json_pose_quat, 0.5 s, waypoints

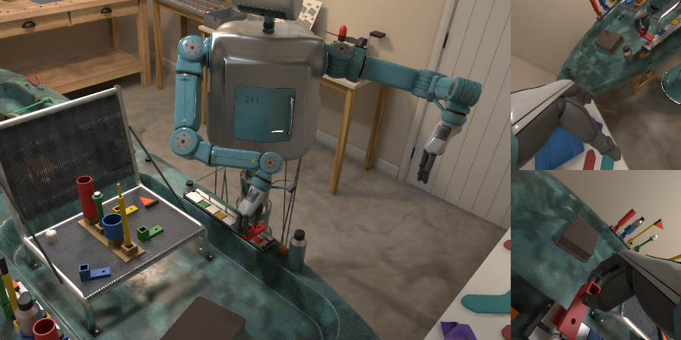R 412 -44 77, 0 0 -100, 72 -69 1, 23, tips 15 23 124, 24 61 126, 7 61 125. L 431 460 355, -23 20 -95, -73 61 31, 96, tips 15 12 123, 21 -106 124, 4 -106 125. Base. Camera 1553 -128 1066, -83 7 -55, 4 100 6
{"right": {"position": [0.412, -0.044, 0.077], "rotation": [0.003, 0.920, 0.391, 0.001], "gripper": 0.023, "thumb": [0.015, 0.023, 0.124], "index": [0.024, 0.061, 0.126], "middle": [0.007, 0.061, 0.125]}, "left": {"position": [0.431, 0.460, 0.355], "rotation": [0.064, 0.417, -0.896, -0.141], "gripper": 0.096, "thumb": [0.015, 0.012, 0.123], "index": [0.021, -0.106, 0.124], "middle": [0.004, -0.106, 0.125]}, "base": [0.000, 0.000, 0.000]}

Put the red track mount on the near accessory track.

{"right": {"position": [0.398, -0.032, 0.071], "rotation": [0.003, 0.921, 0.391, 0.006], "gripper": 0.008, "thumb": [0.017, 0.034, 0.122], "index": [0.023, 0.055, 0.124], "middle": [0.006, 0.056, 0.123]}}
